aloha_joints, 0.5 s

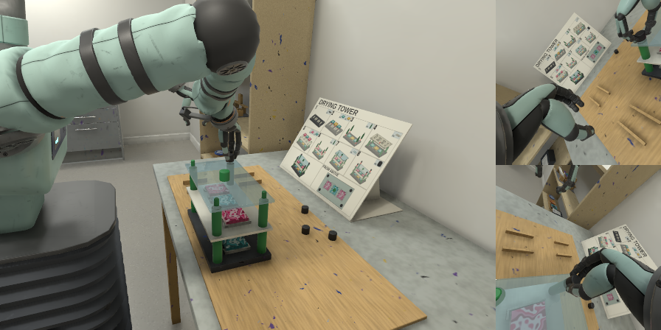R joints 112 48 -100 113 77 -47 76, 475 11 172, 1 2 -100, 73 68 2, 12, tips 13 27 104, 20 51 105, 5 52 105. L joints 88 93 -75 137 86 -71 84, 438 235 211, 1 0 -100, -98 19 -1, 37, tips 12 -14 104, 20 -64 105, 5 -64 105. Torso joints 230. Base. Camera 228 -714 450, 35 86 -37, 93 -37 3
[1.530, 1.615, -1.300, 2.388, 1.497, -1.238, 1.469, 0.46, 0.012, -0.014, 0.104, 0.020, -0.064, 0.105, 0.005, -0.064, 0.105, 1.951, 0.832, -1.748, 1.975, 1.345, -0.826, 1.325, 0.14, 0.013, 0.027, 0.104, 0.020, 0.051, 0.105, 0.005, 0.052, 0.105, 0.230, 0.000, 0.000, 0.000]

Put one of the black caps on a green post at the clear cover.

[1.531, 1.615, -1.300, 2.388, 1.497, -1.238, 1.469, 0.46, 0.012, -0.014, 0.104, 0.020, -0.063, 0.105, 0.005, -0.064, 0.105, 1.956, 0.836, -1.747, 1.977, 1.353, -0.826, 1.321, 0.21, 0.012, 0.024, 0.105, 0.020, 0.054, 0.105, 0.005, 0.054, 0.106, 0.230, 0.000, 0.000, 0.000]
